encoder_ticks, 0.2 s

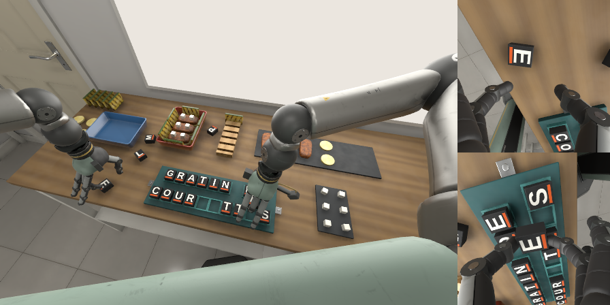R joints 94 40 -106 137 -71 -5 35, 334 -117 84, -4 13 -99, -86 49 11, 35, tips 0 -28 144, 23 78 145, 0 25 146, -23 78 145. L joints 110 56 -129 105 -68 5 -89, 481 367 70, -4 3 -100, 70 -71 -4, 57, tips 0 38 145, 23 -101 131, 0 -37 146, -23 -100 131. Torso joints 773. Base. Camera 127 -9 640, 58 -8 -81, -13 -99 0
3121,2502,844,3605,1245,1986,2444,35,0,-28,144,23,78,145,0,25,146,-23,78,145,3302,2687,580,3246,1269,2110,1033,57,0,38,145,23,-101,131,0,-37,146,-23,-100,131,773,0,0,2048

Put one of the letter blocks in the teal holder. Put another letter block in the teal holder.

3096,2483,832,3625,1253,1957,2465,20,0,-18,141,23,78,146,0,9,141,-23,77,146,3265,2718,601,3193,1262,2094,930,58,0,39,145,23,-103,129,0,-37,146,-23,-104,128,773,0,0,2048
